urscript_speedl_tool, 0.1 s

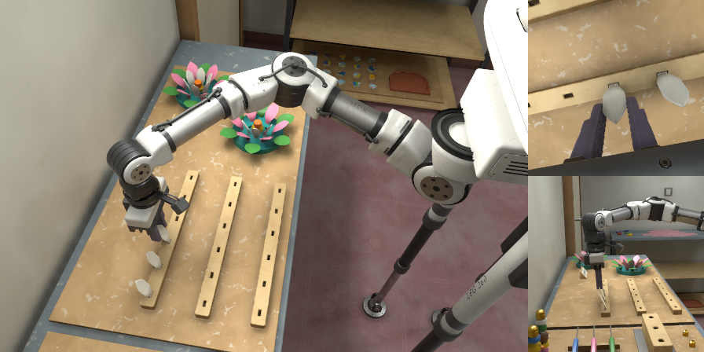R -201 780 486, 6 100 0, -16 1 -99, 25. Base. Camera 1652, 3 77 64, 100 -4 0

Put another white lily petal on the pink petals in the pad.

speedl(in_tool([0.004, 0.000, -0.141, 0.00, 0.00, 0.00]), a=5)
rq_move(205)
set_base([0.000, 0.000, 0.00])
